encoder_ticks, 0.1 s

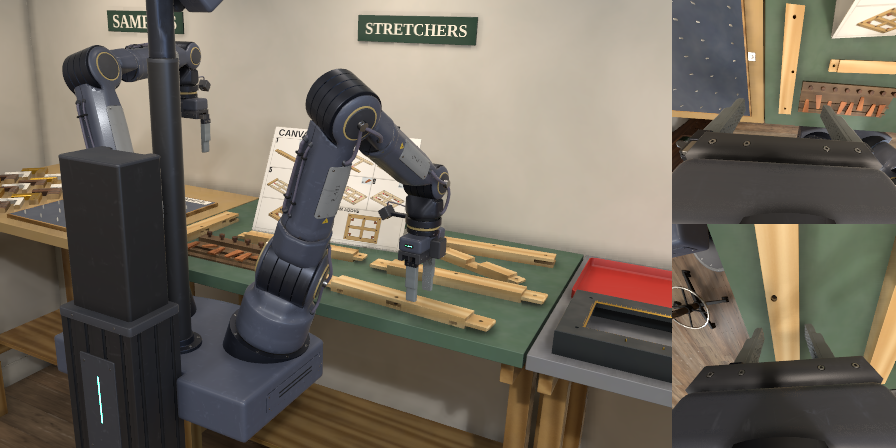R joints -15 -10 -38 125 -30 59 -94, 267 -370 47, -1 -1 -100, 100 -8 -1, 59. L joints -16 5 -20 79 -18 94 -6, 400 339 241, 0 0 -100, 0 -100 0, 110. Torso joints 453. Base. Camera -885 -812 560, 84 46 -30, 49 -87 2
1876,1933,1620,3465,1711,2721,983,59,1864,2107,1817,2952,1840,3118,1984,110,453,0,0,2048

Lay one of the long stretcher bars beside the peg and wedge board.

1879,1942,1614,3472,1711,2701,983,59,1864,2107,1817,2952,1840,3118,1984,110,453,0,0,2048
